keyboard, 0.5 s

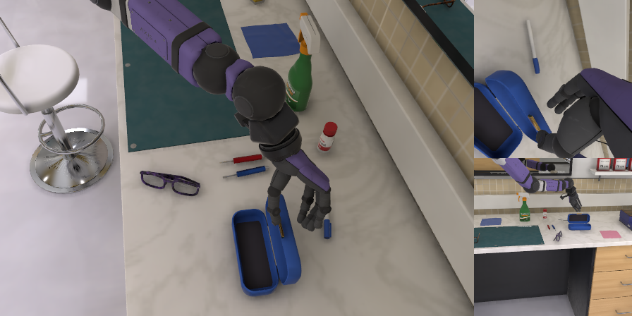R 116 595 312, -16 80 -58, 94 31 17, 36, tips 15 22 122, 21 73 124, 4 73 123, -12 73 120, -27 75 107. Base. Camera 721, 3 81 59, 100 -4 0

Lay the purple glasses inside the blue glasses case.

> r51 x1
